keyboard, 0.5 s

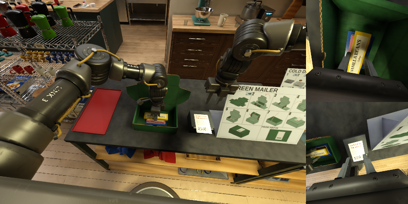R 275 433 369, 0 100 0, 99 0 -10, 35. L 18 598 400, 0 100 0, 11 1 99, 39. Base. Camera 654, 0 77 64, 100 0 0

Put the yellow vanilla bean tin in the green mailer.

L> f10 x39
